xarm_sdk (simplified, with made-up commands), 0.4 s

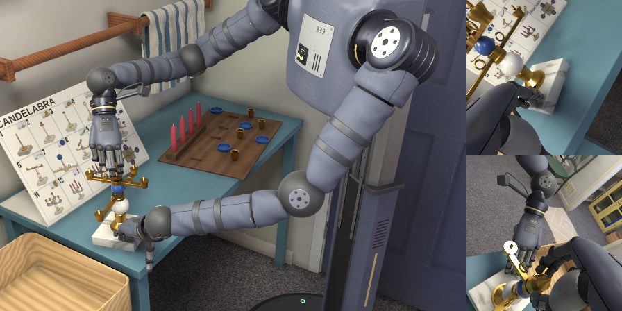R 546 -187 212, 0 -1 -100, 18 98 -1, 25, tips 15 27 125, 24 66 125, 6 66 125, -10 40 65, -21 39 59. L 527 -68 32, 13 -15 -98, -13 98 -17, 96, tips 15 12 123, 21 -106 124, 4 -106 125, -13 -107 122, -28 -104 102. Base. Camera 735 935 882, -36 -79 -49, -91 40 3
right.set_servo_cartesian([545.8, -186.6, 211.9, -179.4, 0.0, 169.4])
right.set_gripper_position(219)
right.move_thumb(15.0, 26.5, 124.5)
right.move_index(24.0, 66.1, 125.3)
right.move_middle(6.2, 66.4, 125.3)
right.move_ring(-9.5, 39.9, 65.2)
right.move_little(-21.3, 39.4, 58.8)
left.set_servo_cartesian([527.0, -67.8, 32.3, -170.2, 5.9, -171.2])
left.set_gripper_position(850)
left.move_thumb(15.0, 12.1, 123.0)
left.move_index(21.0, -106.1, 124.0)
left.move_middle(3.9, -106.1, 125.4)
left.move_ring(-12.6, -106.9, 121.5)
left.move_little(-28.2, -104.4, 102.2)
base.move(0.0, 0.0, 0.0)

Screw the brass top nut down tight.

right.set_servo_cartesian([546.1, -185.4, 212.3, -179.8, 0.0, 217.9])
right.move_thumb(15.2, 26.6, 124.5)
right.move_middle(6.2, 65.6, 125.3)
right.move_ring(-9.6, 40.0, 65.7)
right.move_little(-20.9, 39.4, 58.4)
left.set_servo_cartesian([526.3, -66.4, 28.6, -171.0, 5.6, -171.3])
left.move_thumb(15.0, 12.0, 123.1)
left.move_index(21.1, -105.7, 124.2)
left.move_middle(4.5, -103.1, 126.0)
